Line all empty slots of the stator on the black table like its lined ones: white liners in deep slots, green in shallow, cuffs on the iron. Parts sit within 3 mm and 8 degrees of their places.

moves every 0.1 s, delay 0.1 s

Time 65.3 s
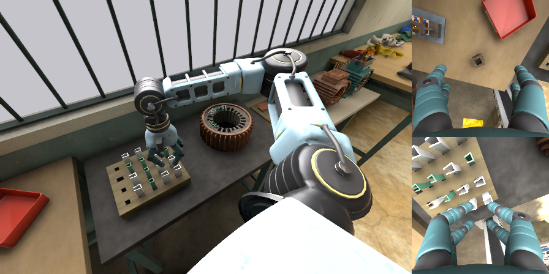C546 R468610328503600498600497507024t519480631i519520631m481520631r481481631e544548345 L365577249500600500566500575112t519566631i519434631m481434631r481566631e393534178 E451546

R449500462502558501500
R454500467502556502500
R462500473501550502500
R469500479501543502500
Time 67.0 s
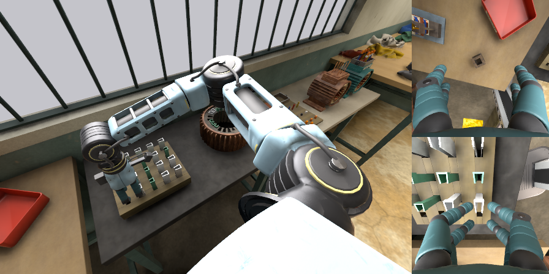C546 R443625311500600500554500416024t519480631i519520631m481520631r481481631e511551341 L365577249500600500566500575112t519566631i519434631m481434631r481566631e394534178 E451546

hold
R501499501
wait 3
Rt500504501i500494500m500495500r500505500
R502500500
Rt500504500i500494500r500505500
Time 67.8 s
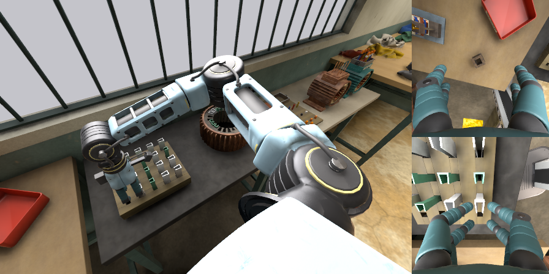C546 R443625311500600500554500416019t519482631i519518631m481518631r481483631e512551341 L365577249500600500566500575112t519566631i519434631m481434631r481566631e393534178 E451546

Rt500506500i500494500m500495500r500505500
Rt500506500i500494500m500495500r500505500
Rt500500499i500499500m500495500r500505500
Rt500499499m500495500r500505500
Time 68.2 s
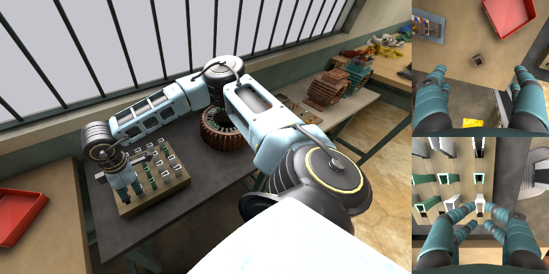C546 R443625311500600500554500416012t519486632i519514632m481513631r481488631e512551341 L365577249500600500566500575112t519566631i519434631m481434631r481566631e393534178 E451546

Rm500495500r500505500
Ri500499499m500495500r500505500
Ri500497499m500497500r500502500
Rt500504499i500492497m500495498r500505498
